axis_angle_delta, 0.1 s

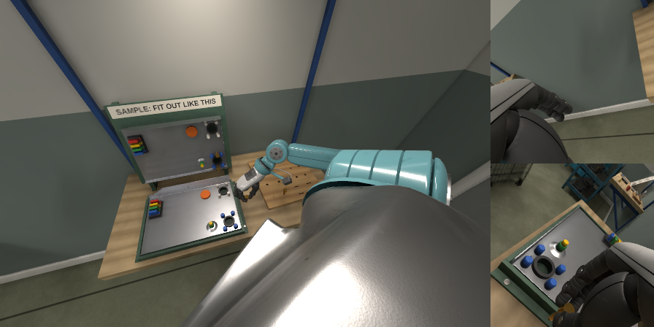R 299 -326 94, 0 1 -100, 54 84 1, 7, tips 15 34 124, 23 54 125, 6 58 125. L 362 302 255, 0 0 -100, -100 0 0, 96, tips 15 12 123, 21 -106 124, 4 -106 125. Base. Head -50 46. Camera 84 -62 633, 45 -53 -72, -76 -65 0

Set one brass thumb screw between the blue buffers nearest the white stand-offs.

right position: 2.5 4.6 -0.1; rotation: 0.65 -0.76 0.00 1.0; gripper: 0.0; thumb: 0.1 1.4 -0.4; index: -0.2 -0.7 -0.3; middle: -0.1 -0.8 -0.4
left position: 0.0 0.0 0.0; rotation: -0.94 0.32 -0.10 0.1
base: 0.0 0.0 0.0
